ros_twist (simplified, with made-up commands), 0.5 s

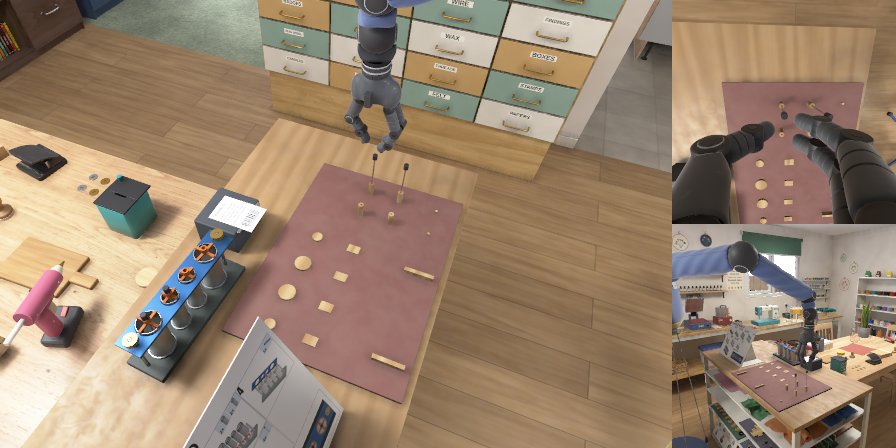R 844 -492 199, -5 -5 -100, -96 -27 6, 24, tips 0 -24 176, 15 22 178, -15 22 178. Base. Camera 366 212 909, 41 -49 -77, -75 -66 2

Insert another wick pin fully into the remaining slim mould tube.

twist: {linear: {x: -0.004, y: 0.001, z: -0.085}, angular: {x: 0.00, y: 0.00, z: 0.00}}
gripper: {position: 0.024}
thumb: {thumb_x: 0.000, thumb_y: 0.000, thumb_z: 0.000}
index: {index_x: 0.000, index_y: 0.000, index_z: 0.000}
middle: {middle_x: 0.000, middle_y: 0.000, middle_z: 0.000}
cmd_vel: {linear: {x: 0.000, y: 0.000}, angular: {z: 0.000}}
